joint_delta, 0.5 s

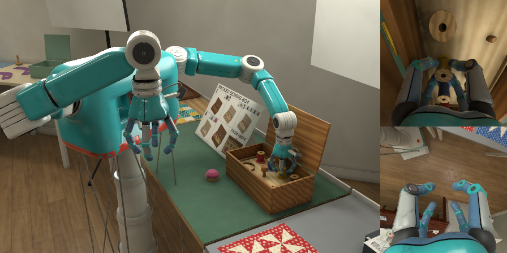R joints 88 68 -54 89 -78 113 -78, 469 -332 475, 1 0 -100, 52 -85 1, 47, tips 0 -30 123, 31 0 123, 0 31 123, -31 0 123. L joints 65 57 -88 81 -96 63 -35, 495 357 88, 1 4 -100, 27 -96 -3, 28, tips 0 22 123, 21 0 123, 0 -20 123, -21 0 123. Torso joints 561. Base. Camera 956 -825 825, -56 72 -40, 80 60 -3

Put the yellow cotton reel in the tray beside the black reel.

R500500500500500500500476t500512496i484500496m500483496r518500496 L498501499502499498501517t500508500i508500500m500491500r491500500 B500500500
